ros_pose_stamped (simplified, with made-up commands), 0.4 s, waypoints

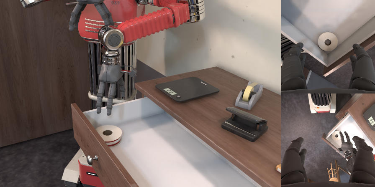R 463 94 1074, 0 0 -100, 0 100 0, 126, tips 18 -74 147, 18 74 147, -18 74 147, -18 -74 147. L 565 204 838, 1 0 -100, 100 -1 1, 126, tips 19 74 147, 18 -74 147, -18 -74 147, -18 74 146. Camera 1412 528 1314, -87 -22 -44, -26 96 3
right_pose: {position: {x: 0.4625, y: 0.0935, z: 1.0738}, orientation: {x: 0.001, y: -1.000, z: 0.000, w: 0.002}}
right_gripper: {position: 0.1261}
right_thumb: {thumb_x: 0.0184, thumb_y: -0.0738, thumb_z: 0.1467}
right_index: {index_x: 0.0184, index_y: 0.0736, index_z: 0.1467}
right_middle: {middle_x: -0.0184, middle_y: 0.0736, middle_z: 0.1467}
right_ring: {ring_x: -0.0184, ring_y: -0.0736, ring_z: 0.1467}
left_pose: {position: {x: 0.5650, y: 0.2040, z: 0.8385}, orientation: {x: 0.710, y: 0.704, z: 0.001, w: 0.003}}
left_gripper: {position: 0.1261}
left_thumb: {thumb_x: 0.0185, thumb_y: 0.0741, thumb_z: 0.1469}
left_index: {index_x: 0.0184, index_y: -0.0744, index_z: 0.1467}
left_middle: {middle_x: -0.0184, middle_y: -0.0737, middle_z: 0.1467}
left_ring: {ring_x: -0.0184, ring_y: 0.0739, ring_z: 0.1464}

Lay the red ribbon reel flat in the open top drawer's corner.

right_pose: {position: {x: 0.4625, y: 0.0934, z: 1.0738}, orientation: {x: 0.001, y: -1.000, z: 0.000, w: 0.001}}
left_pose: {position: {x: 0.5649, y: 0.2192, z: 0.8962}, orientation: {x: 0.711, y: 0.704, z: 0.000, w: 0.002}}
left_thumb: {thumb_x: 0.0185, thumb_y: 0.0740, thumb_z: 0.1470}
left_index: {index_x: 0.0184, index_y: -0.0744, index_z: 0.1468}
left_middle: {middle_x: -0.0184, middle_y: -0.0736, middle_z: 0.1469}
left_ring: {ring_x: -0.0184, ring_y: 0.0738, ring_z: 0.1465}
